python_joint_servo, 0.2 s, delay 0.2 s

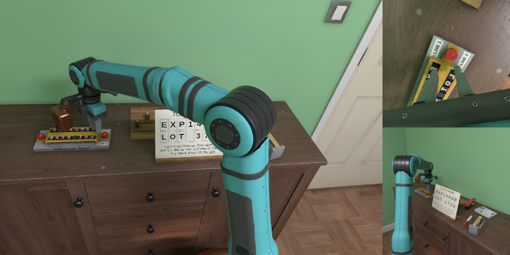R joints -50 13 94 0 73 -84, 526 546 70, 0 1 -100, -72 -69 0, 31. Camera -249 284 745, 76 -9 -64, -4 -99 9
arm.servo_j([-0.864, 0.222, 1.639, 0.003, 1.273, -1.471])
arm.gripper.move(0.031)

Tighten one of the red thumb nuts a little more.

arm.servo_j([-0.836, 0.195, 1.695, -0.005, 1.245, -1.611])
